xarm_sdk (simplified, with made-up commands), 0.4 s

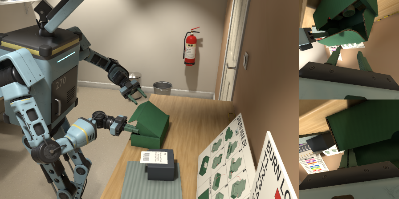R 484 -79 933, 99 -11 -11, 12 99 8, 2. L 465 84 1025, 73 -62 -29, 68 61 41, 52. Base. Camera 736 -1042 1605, -17 88 -45, 98 19 0
right.set_servo_cartesian([483.8, -78.7, 932.5, 142.6, 82.0, 135.8])
right.set_gripper_position(15)
left.set_servo_cartesian([465.3, 84.0, 1024.5, 125.2, 60.1, 81.3])
left.set_gripper_position(402)
base.move(0.0, 0.0, 0.0)

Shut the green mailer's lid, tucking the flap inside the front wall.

right.set_servo_cartesian([484.0, -79.7, 930.6, 144.8, 81.5, 137.8])
right.set_gripper_position(0)
left.set_servo_cartesian([475.0, 21.5, 1026.9, 149.5, 37.9, 83.7])
